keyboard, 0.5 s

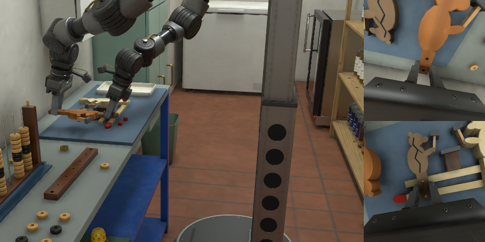R -252 569 1594, -37 93 6, 15 0 99, 25. L -418 532 1512, -20 98 2, -14 -1 -99, 25. Base. Camera 606, 0 35 94, 100 -1 0

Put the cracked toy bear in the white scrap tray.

R> r23 w1 x25 L> r1 x25
